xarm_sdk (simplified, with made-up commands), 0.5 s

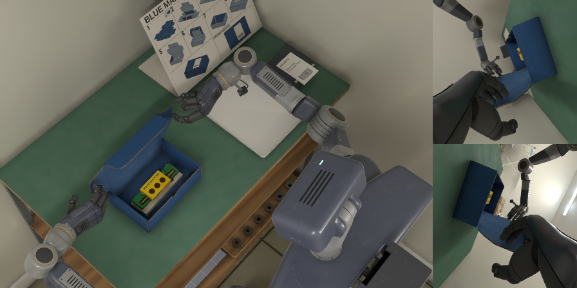R 633 -195 152, 72 61 -34, -64 77 1, 44, tips 15 17 124, 24 76 125, 6 77 125, -10 40 66, -22 39 60. L 620 177 151, 76 -55 -34, 59 81 0, 44, tips 14 -17 124, 21 -77 125, 4 -76 125, -13 -77 121, -27 -79 109. Base. Camera -93 506 1604, 33 -40 -85, -75 -66 2
right.set_servo_cartesian([633.2, -194.8, 152.4, 178.9, 70.2, -141.1])
right.set_gripper_position(393)
right.move_thumb(15.1, 17.1, 124.3)
right.move_index(23.5, 76.0, 125.2)
right.move_middle(6.2, 76.8, 125.2)
right.move_ring(-9.8, 40.3, 65.9)
right.move_little(-21.5, 39.1, 59.7)
left.set_servo_cartesian([619.5, 176.6, 151.0, -179.2, 69.9, 144.9])
left.set_gripper_position(391)
left.move_thumb(14.5, -17.3, 124.0)
left.move_index(20.9, -76.5, 125.2)
left.move_middle(4.0, -76.4, 125.3)
left.move_ring(-12.6, -76.7, 121.4)
left.move_little(-27.3, -79.2, 109.2)
base.move(0.0, 0.0, 0.0)

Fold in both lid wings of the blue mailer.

right.set_servo_cartesian([648.2, -154.2, 152.3, 178.5, 71.4, -141.3])
right.set_gripper_position(391)
right.move_thumb(15.2, 16.5, 124.5)
right.move_index(23.5, 75.6, 125.8)
right.move_middle(6.1, 76.1, 125.3)
right.move_ring(-10.6, 40.3, 66.0)
right.move_little(-21.3, 39.1, 60.4)
left.set_servo_cartesian([635.9, 136.6, 151.0, -180.1, 71.1, 143.9])
left.set_gripper_position(388)
left.move_thumb(14.6, -17.1, 124.0)
left.move_middle(4.0, -75.8, 125.3)
left.move_ring(-12.6, -76.6, 121.4)
left.move_little(-27.3, -79.4, 109.3)
base.move(0.0, 0.1, 0.0)
